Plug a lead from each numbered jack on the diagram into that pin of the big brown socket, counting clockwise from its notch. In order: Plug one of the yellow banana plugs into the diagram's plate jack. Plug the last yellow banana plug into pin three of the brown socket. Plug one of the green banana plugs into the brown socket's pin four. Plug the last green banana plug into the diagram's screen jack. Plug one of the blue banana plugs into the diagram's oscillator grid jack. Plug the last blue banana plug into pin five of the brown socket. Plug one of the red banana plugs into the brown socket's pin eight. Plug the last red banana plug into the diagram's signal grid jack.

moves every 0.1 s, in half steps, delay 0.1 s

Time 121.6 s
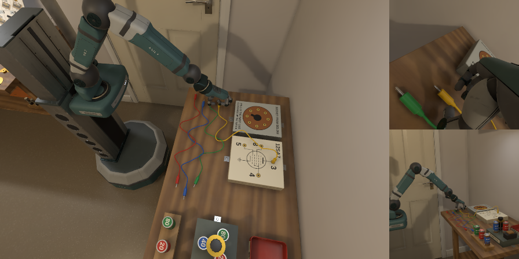C559 R522688398503600497599497490020t517522606i517570607m507544574e425579408

R500512500t500503500i500495500
R500512500t500504500i500495500
R498510501t501504500i501495500
Rt501504500i501495500
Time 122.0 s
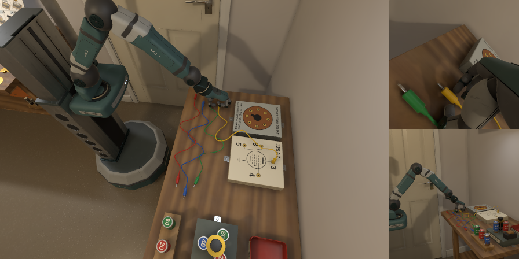C559 R522691398503600497599497490014t517525607i518564608m507544574e427580408

Rt501504500i501495500
Rt501504500i501495500
R502500499t500504500i500495500
Rt500504500i500495500
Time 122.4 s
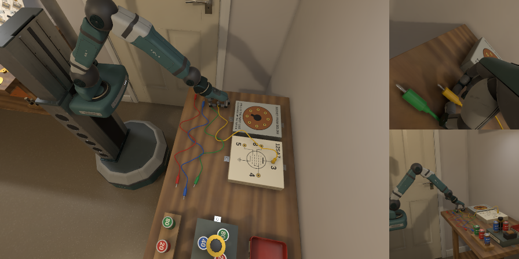C559 R522691398503600497599497490007t517529606i519558608m507544574e427580408

Rt500505500i500495500
Rt501504498i501496498
Rt502513494i503488493m500500497
Rt502520488i504482487
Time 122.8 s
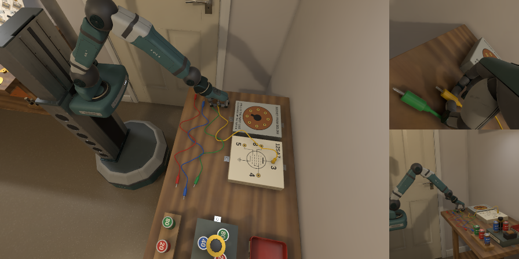C559 R522691398503600497599497490002t517532607i519554608m507544574e427580408

Rt503521487i505480485m500500497
R500498500i505480486m500500497
R500488500m500500497
R500474500499498498500m500500497
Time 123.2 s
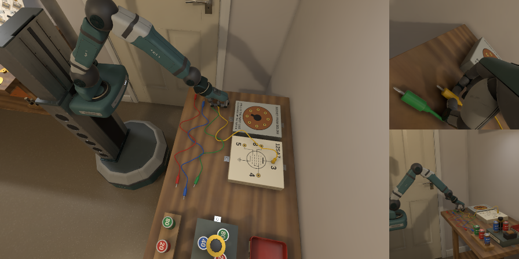C559 R522691398503600497599497490000t518535605i519554608m507544570e426580408

R506458499494494497500m500500497
R516450496490488494500
R533448489482482492500i505480485m500500497
R545454483476478490500
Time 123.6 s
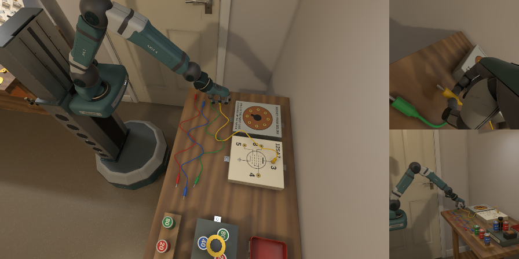C559 R524683397506600493600494494000t518535605i519554609m507544567e423578408

R555462480474476489500m500500497
R559468480473476487500
R561474479473476487500
R562478476471478488500
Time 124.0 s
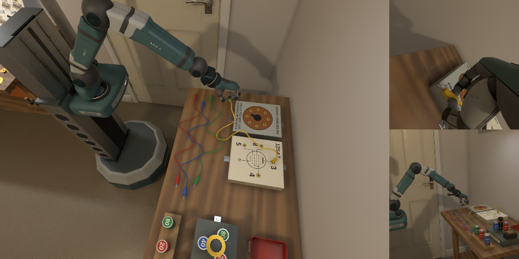C559 R535674393516596477598487514000t518535605i519554608m507544563e425579408

R564482475471478488500
R565486477470478487500
R565490477468480487500
R565492474468480487500
